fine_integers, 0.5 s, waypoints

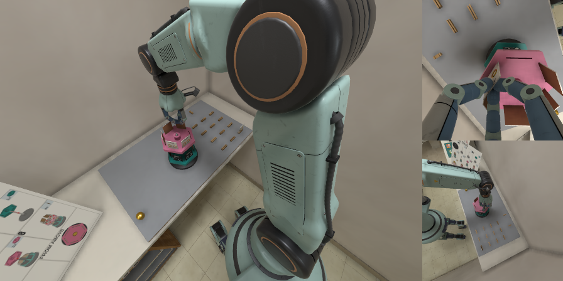R 467 102 1075, 3 -5 -100, -79 61 -5, 0, tips 0 -8 147, 7 5 146, -6 5 146. Base. Camera 38 176 1498, 52 -27 -81, -46 -89 0
46660,10191,107525,-13767,28194,-904,24,0,-813,14664,664,514,14583,-608,493,14625,0,0,0

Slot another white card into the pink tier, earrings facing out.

46742,10197,106593,-13764,28185,-885,0,-100,-13,14264,-46,19,14156,44,-27,14211,-13,37,-1
